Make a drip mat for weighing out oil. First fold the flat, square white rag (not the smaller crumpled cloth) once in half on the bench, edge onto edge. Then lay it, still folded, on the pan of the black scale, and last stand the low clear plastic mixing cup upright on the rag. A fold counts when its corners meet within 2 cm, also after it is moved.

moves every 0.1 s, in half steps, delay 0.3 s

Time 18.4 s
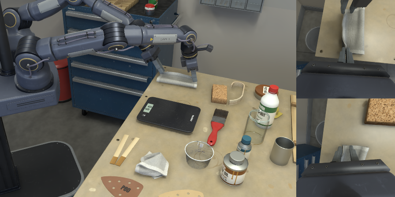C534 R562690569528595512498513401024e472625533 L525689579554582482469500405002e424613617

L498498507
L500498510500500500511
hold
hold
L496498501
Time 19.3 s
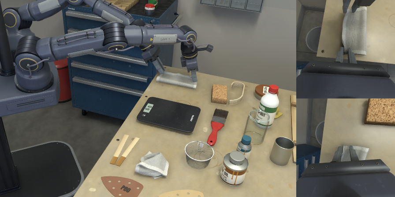C534 R562690569528595512498513401024e472625533 L526689581554582482469500405013e425613617

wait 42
R496496501500500500493
R497488505 L498494507
R498480511 L499490513
R500484518500500500490 L500494516
R503496522 L502500516
R502510516 L501508514
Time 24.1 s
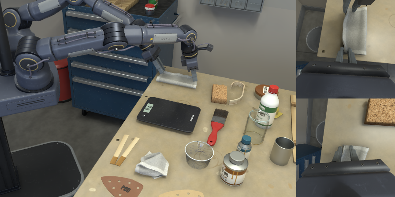C534 R562688570528595512498513401024e472625534 L526688582554582482469500405013e424613618

R498518511 L498510511
R497516505 L497510505
R497508503 L499504502
R498490499 L498492500
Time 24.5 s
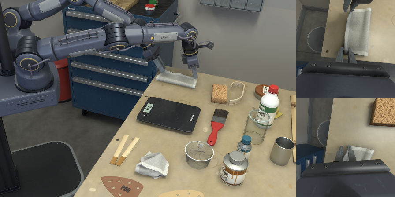C534 R563689573528595512498513401014e473628538 L527689585554582482469500405013e425614620

R495476495500500498503 L495476495
R491460482 L491458482
R487454464498502500513 L487454464500500498512
R486466450491512506500 L483470447499502494500
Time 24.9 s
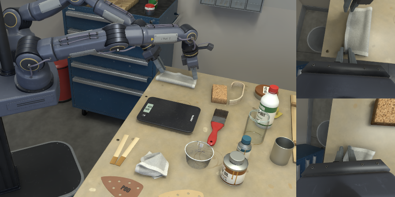C534 R563688573528595512498513401014e473627538 L527688584554582482469500405013e425613620

R484486444484520510505 L480488435498504492519
R484498450482520509500 L482500441498504492500
R486500460485514508500 L484502450
R490498478493508504500 L490500474
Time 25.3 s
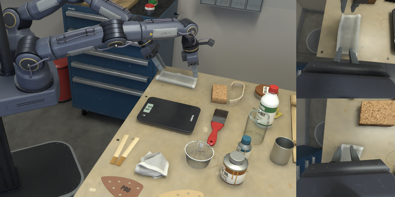C534 R561682563525597504490507401032e472623535 L524682574556580481468500405032e422609614

R494500493 L494498491500500498500
hold
hold
hold
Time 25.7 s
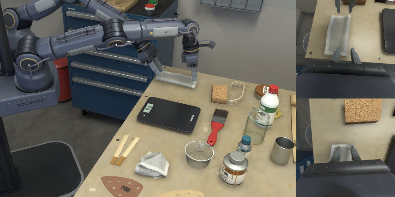C534 R560682557522597496483500401032e472623536 L522683567558579480467500406032e421609610

hold
hold
R494498501
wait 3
R496512501500510500500 L501510514501502506500
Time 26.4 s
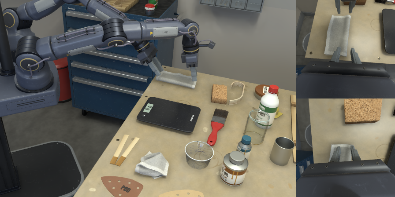C534 R559683558522597496483500401032e472622536 L522682567558579480467500406032e421608610

R494526501500518500500 L504524526502504510500
R494530501500514498500 L502528526502504508500
R494524501500508498500 L499524513
R494520499 L497520505
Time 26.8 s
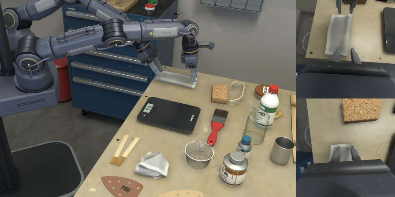C534 R559686558522598495477500403032e472623536 L523685570555581480466500406032e423611612

R494520501 L497520503
R496512501 L497512503
R496504501500500500490 L497506503500500500490
hold
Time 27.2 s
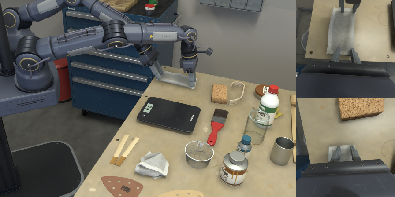C534 R559691558522597494473500404032e472624535 L523690571554582479465500406032e424614613

R499502502500500500490 L499504504500500502490
hold
R499502504500500500490
R497500505500498500490 L497502503500500500490
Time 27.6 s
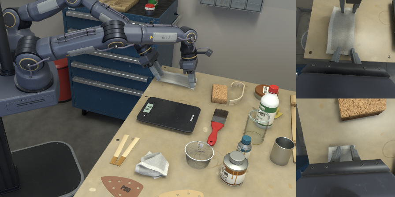C534 R559691558522597494473500404022e472624536 L523690571554582479464500407031e424614613

R497502505500498500493 L497502503500500500490
R497502503500500500494 L497502503500500502493
L497502503500500502493
hold
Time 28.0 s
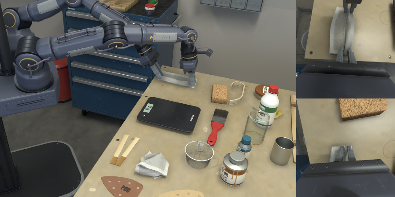C534 R559691558522597494473500404008e472625536 L523690572554582479464500407013e424614614

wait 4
R499474506506500499500 L498476507505502503500
R500442510514502497500 L500444510507504504500
R502410510519504493500 L500412510510504506500
R501398504521504493500e488470474 L499402504510506508500
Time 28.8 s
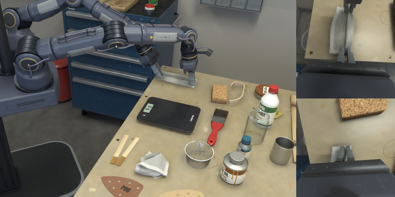C534 R559691558522597494473500404008e472624536 L523690572553582479464500407008e424614614

R498408474521502493500 L497412472507506502500
R495436435517502492500 L493440436503506495500
R492466407513500493500 L490468408497506488500
R490486398507498494500 L490488398494506485500
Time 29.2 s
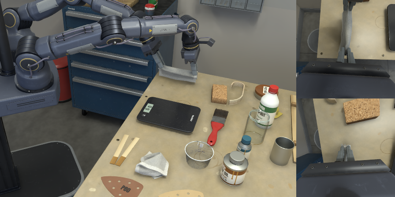C534 R560672560526596507471515405008e469616529 L524672573549586483461504408008e423612611

R489498394503498495500 L488498392492506483500
R489498394503498495500 L488498392490504484500
R490500398505496495500 L487500396490504484500
R490506406 L489506404492502483500
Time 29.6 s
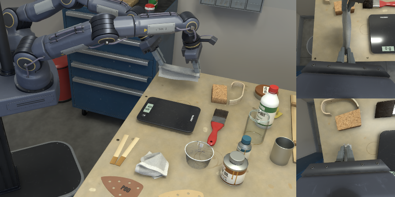C534 R559666540531594514472523407008e463611512 L523667553555581479457506410008e420613600

R492528432504498501500 L490528432495496489500
R492550457503500505500 L491550455497490495500
R487554456498506511500 L485552456493492498500
R480538443495512512500 L476538444491500496500
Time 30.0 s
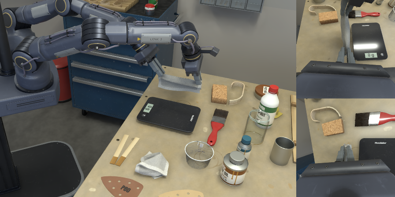C534 R557668519533593517475526407008e460612502 L521668532563573474457506410008e418619589

R471526431493516512500 L469526433490506494500
R469520429492516510500 L469520429490508492500
R473520432492516508500 L471518433491510490500
R475522438491514506500 L475518438493512489500
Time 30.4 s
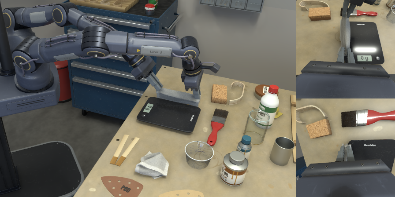C534 R555678508526595515468523408008e460616498 L518678521566570473460502409008e416625582

R476522444493512504500 L476518444493510489500
R480516453494510501500 L479512456494508491500
R487508472496506501500 L486506475497506495500
hold
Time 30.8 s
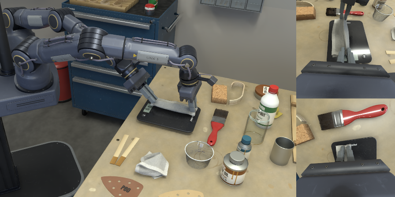C534 R549683493522597507456516411008e458616495 L513683506568564464453500412008e413630576

hold
hold
hold
hold
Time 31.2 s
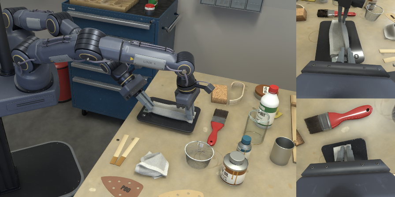C534 R547685488522598504453514413008e457616493 L511684501569560461450500413008e412631574

R496498501500500500522 L495498503500500500522
hold
L496498501
hold
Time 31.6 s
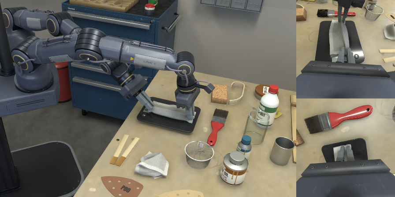C534 R548685488521598504453514413008e457616493 L511684501569561460450500413008e412631575

hold
hold
hold
hold
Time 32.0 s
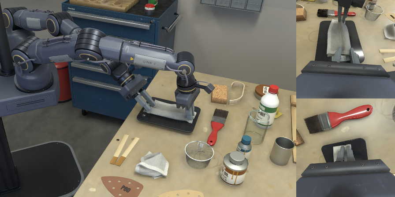C534 R547685488521598504454514413017e457616493 L511684501569561461450500413030e412631574

R498484499 L494484501
R499462496 L491456498
R498444482498500499506 L484434504
R494436458495502497500 L477426524
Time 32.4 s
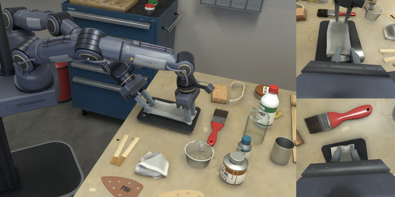C534 R547685488521598504453514413030e457616494 L511684501569561461450500413030e412630575

R489448431490504492532 L473438550
R486470407482506484500 L469454569
R484488393477506481540 L467466578
R483492387477506481540e464488463 L468468582
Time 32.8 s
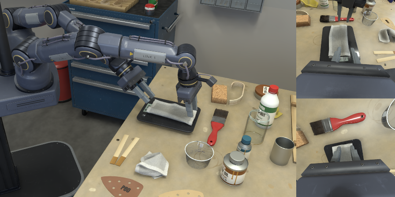C534 R547674482523597501453512413030e455613493 L508671504569560460450500413030e409614579

R486492390479506482540e469498464 L469468584
R486494399480506484529 L469468584
R488494418484504485523 L470472573
R489494439487504489500 L476478561
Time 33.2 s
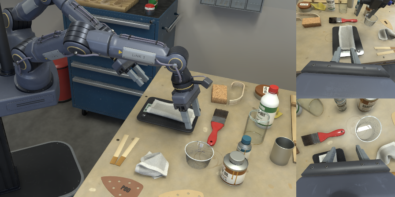C534 R545671459535593485450505413080e447609486 L502664521569560460450500413030e403595589

R493496463492502494500 L483484539
L492492518
R497498497
hold
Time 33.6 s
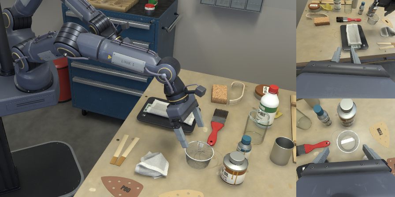C534 R543671443542587474448500415110e444608482 L497658535569560460450500413030e399586598

hold
hold
hold
R497496505
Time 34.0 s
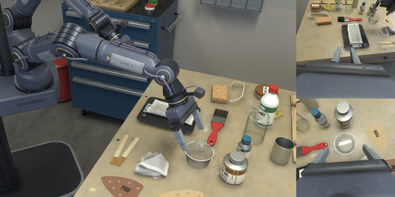C534 R543671442543587474448500415110e444609482 L497658536569561460450500413030e399586599

hold
L496498501
R498498500
hold
R500500500
